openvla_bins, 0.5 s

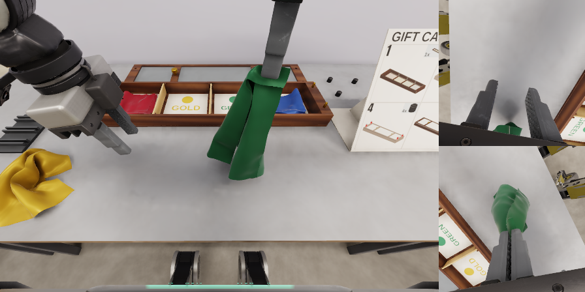R 63 -97 205, 0 61 79, -32 75 -58, 2. L -168 -14 310, 17 57 80, -1 -82 58, 36. Base. Head 0 52. Camera 408, 0 -61 -79

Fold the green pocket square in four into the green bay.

172 134 178 128 129 129 3 153 133 136 125 110 116 82 128 128 128 128 128
